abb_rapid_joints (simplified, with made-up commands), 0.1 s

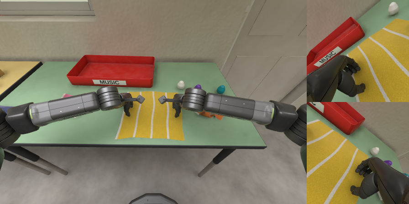R joints 83 39 -89 109 40 -74 79, 535 -112 17, 1 5 -100, 100 -2 1, 41, tips 14 19 124, 21 75 126, 4 75 126, -13 75 122, -28 77 110. L joints 82 40 -87 108 41 -71 74, 541 122 17, 1 -5 -100, -100 2 -1, 41, tips 15 -19 124, 21 -75 125, 4 -75 125, -13 -75 121, -28 -77 109. Torso joints 206. Base. Head 0 40. Camera 142 0 512, 68 0 -74, 0 -100 0
T_ROB_R: MoveAbsJ [83.4,38.6,-89.3,108.8,40.4,-73.5,79.4], v10, fine, tool0;
T_ROB_R: g_MoveTo 41.0;
T_ROB_R: Set_thumb [14.5,19.0,124.3];
T_ROB_R: Set_index [21.2,74.8,125.6];
T_ROB_R: Set_middle [3.6,75.3,125.6];
T_ROB_R: Set_ring [-12.7,75.1,121.9];
T_ROB_R: Set_little [-28.0,77.0,109.5];
T_ROB_L: MoveAbsJ [81.6,40.4,-86.8,107.9,41.1,-71.1,74.1], v10, fine, tool0;
T_ROB_L: g_MoveTo 40.5;
T_ROB_L: Set_thumb [15.0,-19.1,124.3];
T_ROB_L: Set_index [21.1,-74.6,125.3];
T_ROB_L: Set_middle [3.6,-74.8,125.4];
T_ROB_L: Set_ring [-12.9,-75.4,121.4];
T_ROB_L: Set_little [-27.7,-77.1,109.2];
Set_torso [206.4];
Set_base [0.0,0.0,0.0];
Set_head [0.0,40.0];

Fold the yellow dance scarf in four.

T_ROB_R: MoveAbsJ [83.2,38.6,-89.4,108.7,40.2,-73.4,79.5], v10, fine, tool0;
T_ROB_R: g_MoveTo 41.1;
T_ROB_R: Set_thumb [14.6,18.8,124.3];
T_ROB_R: Set_index [21.1,74.9,125.6];
T_ROB_R: Set_middle [3.6,75.4,125.6];
T_ROB_R: Set_ring [-12.7,75.2,121.9];
T_ROB_R: Set_little [-27.9,77.2,109.5];
T_ROB_L: MoveAbsJ [81.3,40.3,-86.8,107.5,40.8,-70.8,74.1], v20, fine, tool0;
T_ROB_L: g_MoveTo 40.8;
T_ROB_L: Set_thumb [15.1,-19.5,124.3];
T_ROB_L: Set_index [21.0,-74.7,125.3];
T_ROB_L: Set_middle [3.7,-74.8,125.4];
T_ROB_L: Set_ring [-12.9,-75.6,121.4];
T_ROB_L: Set_little [-27.6,-76.7,109.2];
